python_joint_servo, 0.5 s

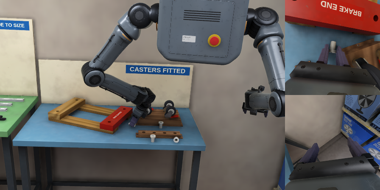R joints -46 14 -3 124 24 -33 -168, 315 -357 159, 71 -28 -65, -34 -94 4, 94. L joints -8 42 -51 104 21 -76 -65, 295 304 30, 23 37 -90, 95 -27 14, 27. Torso joints 606. Base. Camera -1250 47 761, 93 13 -34, 15 -99 5
right.servo_j([-0.794, 0.245, -0.059, 2.172, 0.422, -0.583, -2.927])
right.gripper.move(0.094)
left.servo_j([-0.132, 0.736, -0.896, 1.815, 0.361, -1.328, -1.130])
left.gripper.move(0.027)
torso.move(0.606)
base.move(0.000, 0.000, 0.000)

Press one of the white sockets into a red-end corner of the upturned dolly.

left.servo_j([-0.158, 0.894, -0.977, 2.010, 0.600, -1.319, -0.941])
left.gripper.move(0.000)
